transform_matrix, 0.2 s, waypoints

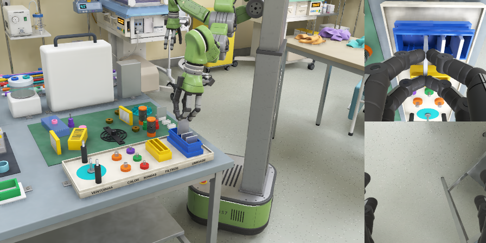R 442 -193 118, 0 0 -100, 1 100 0, 126, tips 18 -74 147, 18 74 147, -18 74 147, -18 -74 147. L 78 728 125, 12 14 -98, -75 67 0, 0, tips 19 8 146, 18 -8 146, -18 -5 145, -18 6 144. Base. Camera -262 1825 650, 27 -86 -43, -95 -31 3
right matrix: -1.000 0.008 -0.004 0.442 0.008 1.000 -0.001 -0.193 0.004 -0.001 -1.000 0.118; gripper: 0.126; thumb: 0.018 -0.074 0.147; index: 0.018 0.074 0.147; middle: -0.018 0.074 0.147; ring: -0.018 -0.074 0.147
left matrix: -0.654 -0.747 0.121 0.078 -0.734 0.665 0.139 0.728 -0.184 0.003 -0.983 0.125; gripper: 0.000; thumb: 0.019 0.008 0.146; index: 0.018 -0.008 0.146; middle: -0.018 -0.005 0.145; ring: -0.018 0.006 0.144
base: 0.000 0.000 0.000

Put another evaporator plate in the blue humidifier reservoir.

right matrix: -1.000 0.000 0.000 0.443 0.000 1.000 0.000 -0.193 0.000 0.000 -1.000 0.118
left matrix: -0.654 -0.747 0.120 0.078 -0.734 0.665 0.140 0.728 -0.184 0.004 -0.983 0.119; thumb: 0.019 -0.017 0.131; index: 0.018 0.028 0.122; middle: -0.018 0.026 0.124; ring: -0.018 -0.024 0.123
